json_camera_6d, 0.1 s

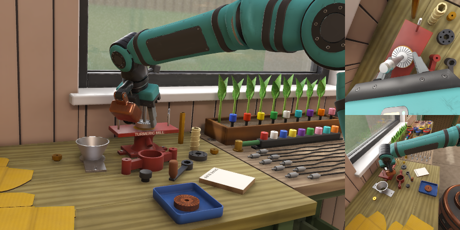R -84 17 1105, 11 80 60, 92 15 -36, 52. Camera 372, 7 -97 -23
{"arm": {"position": [-0.084, 0.017, 1.105], "rotation": [0.374, -0.588, 0.717, 0.921, 0.146, -0.361], "gripper": 0.052}}

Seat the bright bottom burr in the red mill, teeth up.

{"arm": {"position": [-0.084, 0.024, 1.106], "rotation": [0.374, -0.589, 0.717, 0.921, 0.146, -0.361], "gripper": 0.042}}
